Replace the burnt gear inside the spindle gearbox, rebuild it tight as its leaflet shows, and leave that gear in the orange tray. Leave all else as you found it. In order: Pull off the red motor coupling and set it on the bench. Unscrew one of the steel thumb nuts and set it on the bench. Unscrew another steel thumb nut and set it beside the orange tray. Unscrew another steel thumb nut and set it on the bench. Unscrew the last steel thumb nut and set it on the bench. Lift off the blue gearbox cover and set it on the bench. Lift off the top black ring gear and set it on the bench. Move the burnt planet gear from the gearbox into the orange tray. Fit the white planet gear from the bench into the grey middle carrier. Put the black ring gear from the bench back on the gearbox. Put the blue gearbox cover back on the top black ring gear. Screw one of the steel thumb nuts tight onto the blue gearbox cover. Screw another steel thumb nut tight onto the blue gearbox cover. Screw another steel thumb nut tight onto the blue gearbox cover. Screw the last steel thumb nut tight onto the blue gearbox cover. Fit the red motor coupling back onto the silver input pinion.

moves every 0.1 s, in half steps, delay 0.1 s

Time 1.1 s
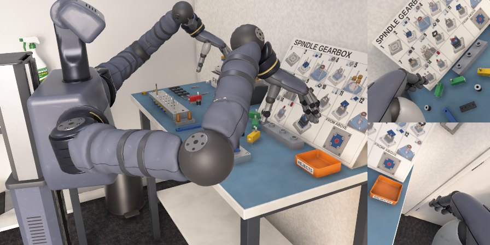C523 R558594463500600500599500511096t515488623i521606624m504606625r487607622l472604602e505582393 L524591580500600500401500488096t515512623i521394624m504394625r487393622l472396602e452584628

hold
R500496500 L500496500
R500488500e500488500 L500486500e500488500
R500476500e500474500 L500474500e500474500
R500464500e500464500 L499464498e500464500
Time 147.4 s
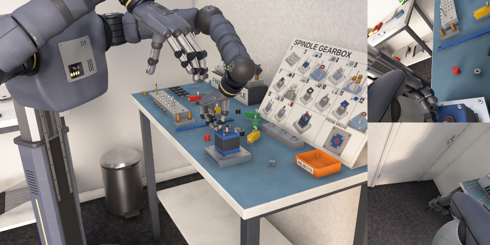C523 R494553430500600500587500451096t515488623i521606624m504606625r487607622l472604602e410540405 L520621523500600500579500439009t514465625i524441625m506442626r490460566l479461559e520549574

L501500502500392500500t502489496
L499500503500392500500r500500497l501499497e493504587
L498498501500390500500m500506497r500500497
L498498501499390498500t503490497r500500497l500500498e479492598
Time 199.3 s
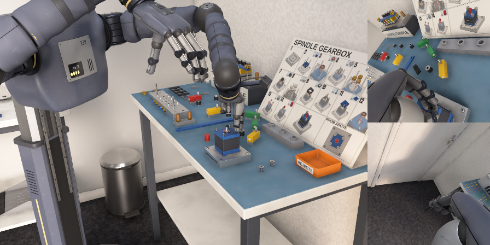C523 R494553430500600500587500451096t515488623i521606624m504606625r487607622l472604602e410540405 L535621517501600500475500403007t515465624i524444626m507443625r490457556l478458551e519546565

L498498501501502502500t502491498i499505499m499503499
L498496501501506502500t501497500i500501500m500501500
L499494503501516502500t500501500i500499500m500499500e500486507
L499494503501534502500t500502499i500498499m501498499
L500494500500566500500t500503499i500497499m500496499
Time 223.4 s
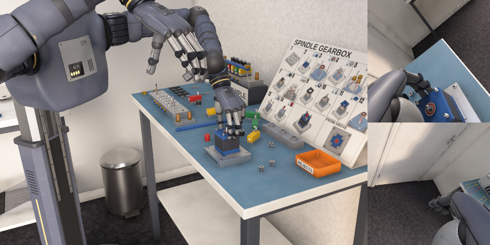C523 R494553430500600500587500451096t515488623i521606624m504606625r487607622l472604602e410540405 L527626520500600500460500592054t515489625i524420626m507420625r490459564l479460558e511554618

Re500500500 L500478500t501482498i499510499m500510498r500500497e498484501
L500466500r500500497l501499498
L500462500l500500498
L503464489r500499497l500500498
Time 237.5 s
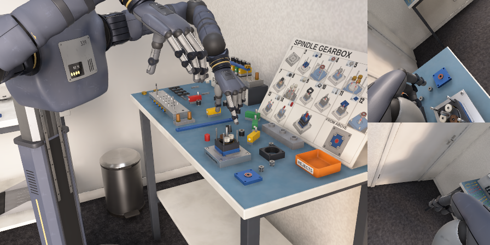C523 R494553430500600500587500451096t515488623i521606624m504606625r487607622l472604602e410540405 L527612520500600500461500592072t515512623i515394624m506456576r490460566l478461559e509547620

L498500501500504500500t500497501i499508502
L498502501501508497500t500489502i499517502
L498504501501512497500t500489501i500516501
L498504501501514497500t500488500i500511500
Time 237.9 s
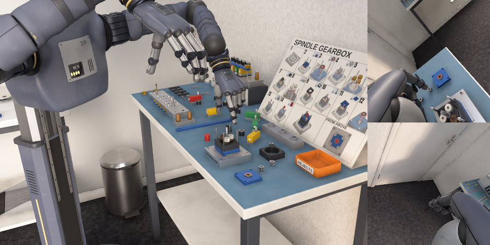C523 R494553430500600500587500451096t515488623i521606624m504606625r487607622l472604602e410540405 L527612520501600500465500594058t515505625i515407626m506456575r490460566l478461559e509547620

L498504501501516495500t500491500i500510500
L497504502501520495500t500489500i500511500
L495504503501522495500t500489500i500511500
L495504503501524495500t500490500i500512500
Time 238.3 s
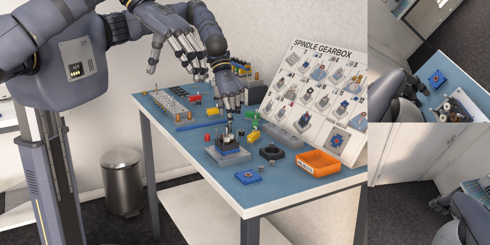C523 R494553430500600500587500451096t515488623i521606624m504606625r487607622l472604602e410540405 L527613520505600501478500598038t515492625i515421626m506456575r490460566l478461559e509547620

L495506503500526493500t500490500i500513500
L495508503500528493500t500491500i500507500
L495508503500530493500t500490500i500505500
L497506502499530491500e500498500
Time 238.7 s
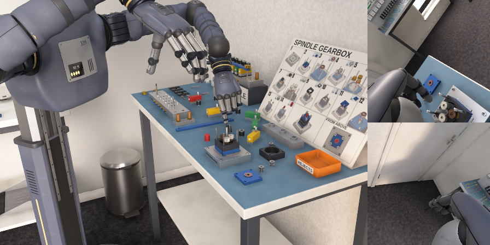C523 R494553430500600500587500451096t515488623i521606624m504606625r487607622l472604602e410540405 L526615521510599500499500600020t515479625i515433626m506456574r490460566l478461559e509548621

L495506503499530491500t501497499i501507498m500500499
L495506503499530491500t500497500i500501500m501500500
L496508505498528492500t500496499i500504499
L496506505498528492500t500490498i501508498m500500498r500500498l501500498
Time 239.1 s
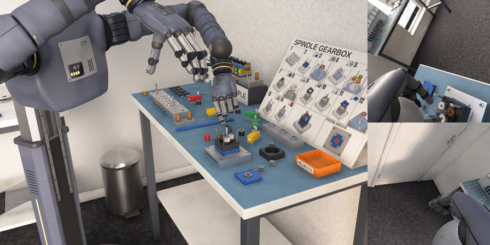C523 R494553430500600500587500451096t515488623i521606624m504606625r487607622l472604602e410540405 L525616521517599496521500598012t515473624i516437625m506456574r490460566l478461559e509549621

L496506505499526494500t500498500i500500499m499500500r500500501l501500500
L497506502499522494500i499495501r500500501
L497506502497520495500m500500501
L497504502498518497500
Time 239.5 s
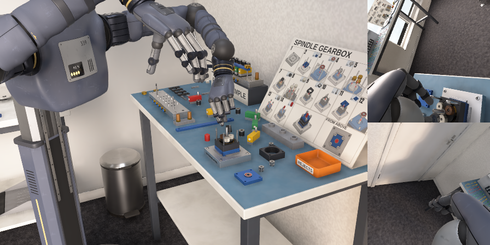C523 R494553430500600500587500451096t515488623i521606624m504606625r487607622l472604602e410540405 L525618522521597491539500592008t515470624i515438625m506456574r490460566l479461559e509551622

L498504504498514497500
L498502501499512498500
L498502501499510498500
L498502501499508498500
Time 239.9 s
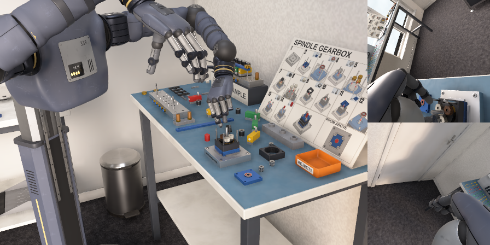C523 R494553431500600500587500451096t515488623i521606624m504606625r487607622l472604602e410540405 L524618522522597488549500587009t515470624i515436625m506456574r490460566l479461559e509552622

hold
hold
L500514500
L498530501
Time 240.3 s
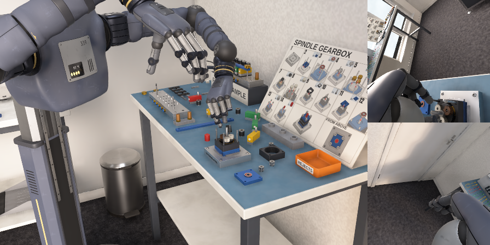C523 R494553430500600500587500451096t515488623i521606624m504606625r487607622l472604602e410540405 L524619522522597487551500586009t515470624i515436625m506456574r490460566l479461559e509553622

L498536501e505504493
L500534500
L500530500
L498526501
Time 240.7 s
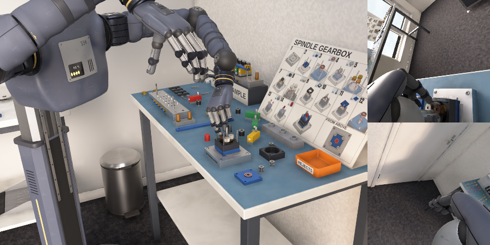C523 R494553430500600500587500451096t515488623i521606624m504606625r487607622l472604602e410540405 L524627522522597487551500586009t515470624i515436625m506456574r490460566l479461559e510554620

L500514500
hold
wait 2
Lt500495500i501505500
hold
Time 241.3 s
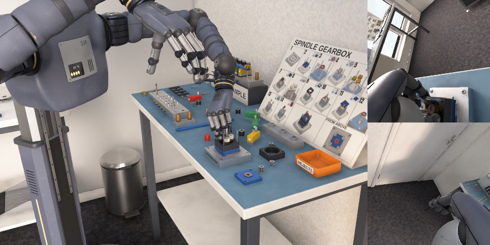C523 R494553430500600500587500451096t515488623i521606624m504606625r487607622l472604602e410540405 L524629522522597487551500586009t515470624i515436625m506456574r490460566l479461559e510556620

Lt500495500i501505500
Lt500499499i500502499
Lt500495498i500506498m500500499r500500498l500500499
Lt500494498m500500497r500500497l500500497
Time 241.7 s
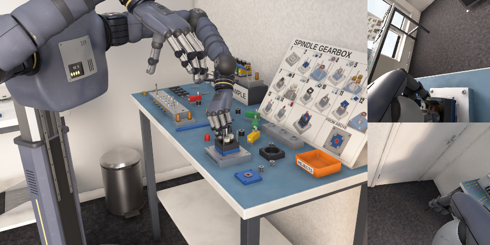C523 R494553430500600500587500451096t515488623i521606624m504606625r487607622l472604602e410540405 L524629522522597487551500586005t515467625i516439626m506456574r490460566l479461559e510555620

L501494502r500500497
L501480502t501495499m500500497r500500497l500500498
L500470500m500500497r500500497l500500498
L499468498m500500497l500500498
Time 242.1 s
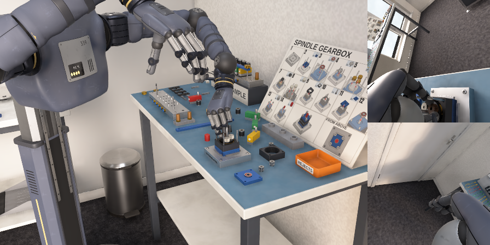C523 R494553430500600500587500451096t515488623i521606624m504606625r487607622l472604602e410540405 L524627522522597487551500586004t515467624i516440625m506456571r490460563l479460557e509555620

L499468498
L500468500m500500497r500499498l500499498
L513472495500494500500
L539478484500484500500
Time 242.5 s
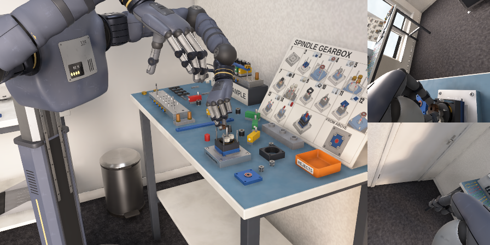C523 R494553430500600500587500451096t515488623i521606624m504606625r487607622l472604602e410540405 L524620522522597487551500586004t515467624i516440625m506456568r490460560l478460554e509553622

L565486473500474500500e518486467
L587494463500464500500e524486454
L599500459502460499500e527490443
L600502458501460497500e524492442
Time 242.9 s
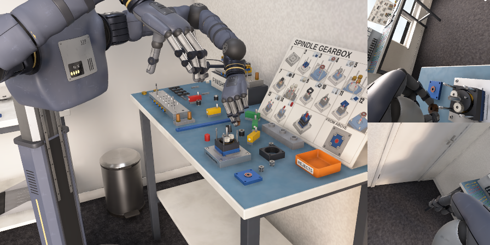C523 R494553431500600500587500451096t515488623i521606624m504606625r487607622l472604602e410540405 L537617517524597491534500594004t515467624i516440625m507456566r490459559l478459553e512550615

L600500458499460498500e522492439
L601498459499460498500
L603498458499460498500
L603500458501458497500
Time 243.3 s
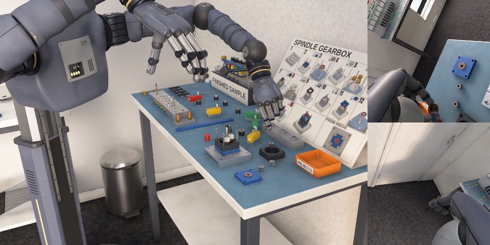C523 R494553430500600500587500451096t515488623i521606624m504606625r487607622l472604602e410540405 L560617508525597499504500600004t515467624i516440625m507456566r490459559l478459553e517549601

L602506457501456497500e513500407
L599518459501454497500e508506398
L584540465501454497500e502522401
L558568476499454498500e495532412
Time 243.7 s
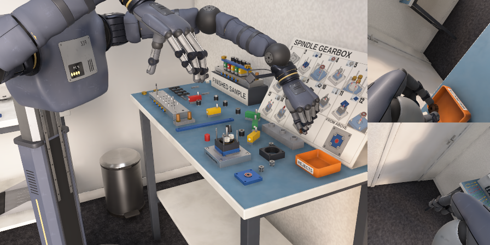C523 R494553430500600500587500451096t515488623i521606624m504606625r487607622l472604602e410540405 L582618499524597508471499596004t515467624i516440625m507456566r490459559l478459553e520550581

L532576488501460497500e493534432
L513560495501472497500
L503538498499484498500
L501518502
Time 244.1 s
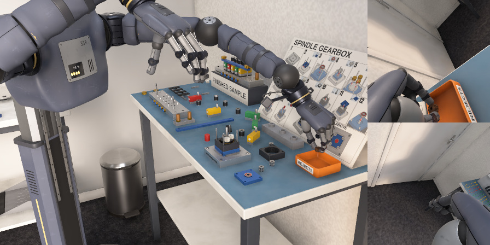C523 R494553430500600500587500451096t515488623i521606624m504606625r487607622l472604602e410540405 L590632495521597514445499584004t515467624i516440625m507456566r490459559l478459553e519557566

L501504502501498497500
hold
hold
hold
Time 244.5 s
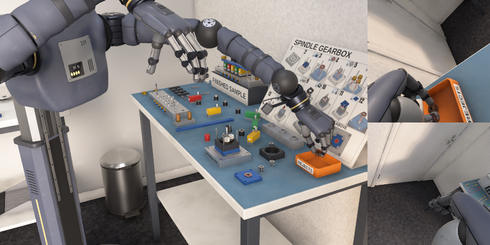C523 R494553430500600500587500451096t515488623i521606624m504606625r487607622l472604602e410540405 L591635496521597515443500582004t515467624i516440625m507456566r490459559l478459553e519558564

L501514502
L502528503
L502534503
L501532502
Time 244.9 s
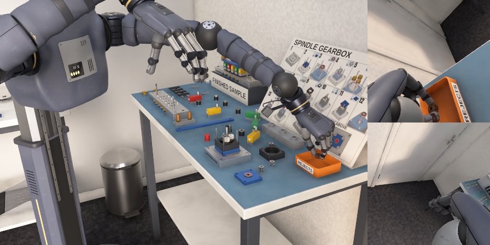C523 R494553430500600500587500451096t515488623i521606624m504606625r487607622l472604602e410540405 L591638496521597515443500582004t515467624i516440625m507456566r490459559l478459553e518561564

L500526500
L500516500
L498508501
hold
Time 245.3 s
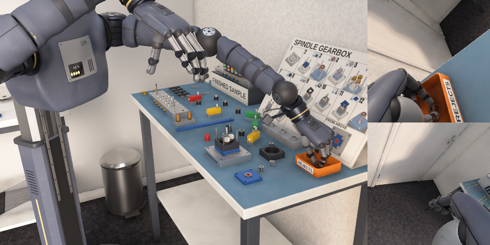C523 R494553430500600500587500451096t515488623i521606624m504606625r487607622l472604602e410540405 L591643496521597515443500582004t515467624i516440625m507456566r490459559l478459553e517565562

L500500500
hold
Lt500496499i501504499r500499500
Lt500499500i500501500
Lt500501500i500499500r500501500
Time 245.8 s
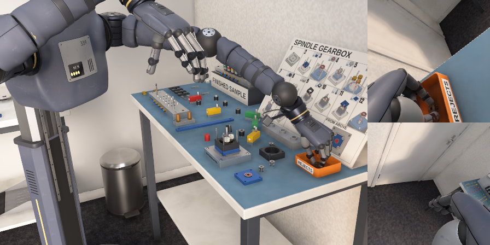C523 R494553430500600500587500451096t515488623i521606624m504606625r487607622l472604602e410540405 L591644496521597515443500582004t515467624i516440625m507456566r490459559l478459553e517565562

Lt500502500i499498500r500501500
Lt500503500i499497500
Lt500504500i499495500
Lt500505500i500493500m500501503r500500502l500501502
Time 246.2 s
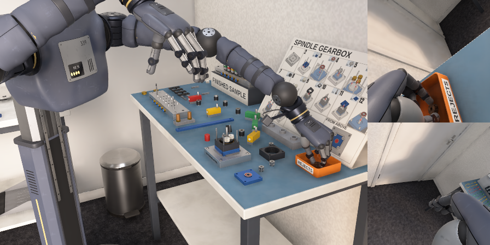C523 R494553430500600500587500451096t515488623i521606624m504606625r487607622l472604602e410540405 L591644496521597515443500582007t515469624i515438625m507456566r490460559l478459553e517565562

Lm500502504r500500504l501502503
Lm500502504l501502503
Lm500501503r500499503l501501503
Lm500500502r500500502l500500502
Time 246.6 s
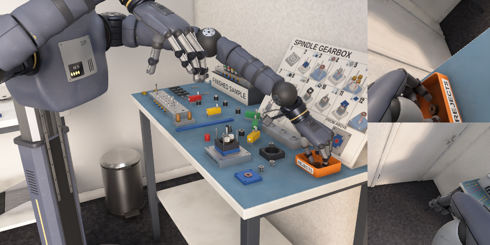C523 R494553430500600500587500451096t515488623i521606624m504606625r487607622l472604602e410540405 L591644496521597515443500582014t515474624i515432626m507458570r490460563l479461556e517565562

L500498500m500499502r500500502
L500494500l500500501
L500482500m500499502r499500502l500500501
L500472500
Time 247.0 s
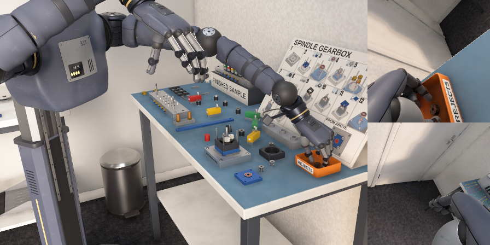C523 R494553430500600500587500451096t515488623i521606624m504606625r487607622l472604602e410540405 L591643496521597515443500582015t515474624i515431626m507457573r491460565l479462558e517565562

L498466501r500500501l500499501
L499462505e505464513
L489454520
L477446539
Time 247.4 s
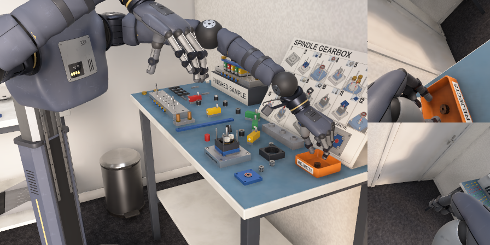C523 R494553430500600500587500451096t515488623i521606624m504606625r487607622l472604602e410540405 L591635497522596515443500582015t515474624i515431626m507457574r490460566l479461560e519559565

L463446568501498502500e506444598
L455450589499496503500e499450617
L451468603498492501500e489460620
L448490609501490502500e479486623
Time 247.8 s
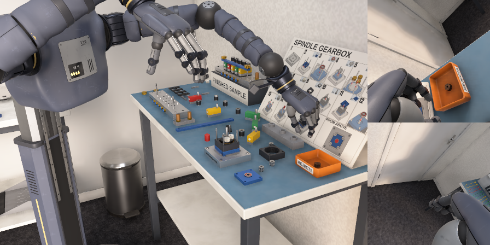C523 R494553430500600500587500451096t515488623i521606624m504606625r487607622l472604602e410540405 L583624513521597515441500581015t515474624i515431626m507457574r490460566l479461560e520546584

L448498609501490502500e473510620
L450498608501488502500
L449498611501488502500
L449498611501488502500
